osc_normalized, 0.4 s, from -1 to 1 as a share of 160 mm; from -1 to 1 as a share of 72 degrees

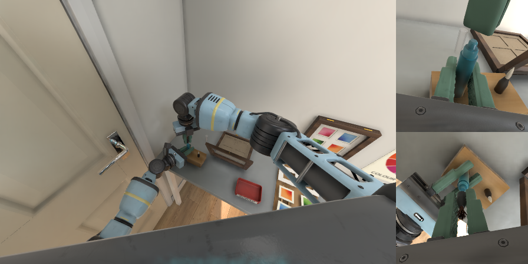R 549 -19 140, 0 1 -100, 27 -96 -1, 12. L 560 -31 66, 61 -77 -18, -79 -62 2, 16. Base. Head -8 45. Camera 116 -11 629, 70 -10 -71, -14 -99 0

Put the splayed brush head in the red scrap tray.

[-0.386, -0.057, 0.123, 0.005, -0.049, -0.090, 0.85, 0.000, 0.000, 0.000, 0.000, 0.000, 0.000, 0.85, 0.000, 0.000, 0.000, 0.000, 0.000]
